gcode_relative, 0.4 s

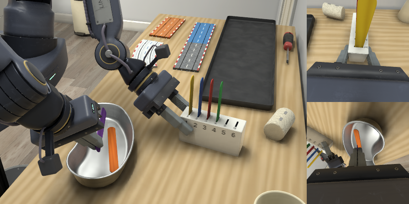R 432 -209 70, 20 56 -80, -85 -30 -42, 0. L 585 -57 41, 82 -12 -56, -14 -99 0, 44. Camera 687 -674 494, -24 80 -54, 96 29 0

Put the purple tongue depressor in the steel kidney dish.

T1 G91 G1 X1.0 Y-0.7 Z-36.7
T2 G91 G1 X0.0 Y0.0 Z0.0 A0.0 B0.0 C0.0 S33.6
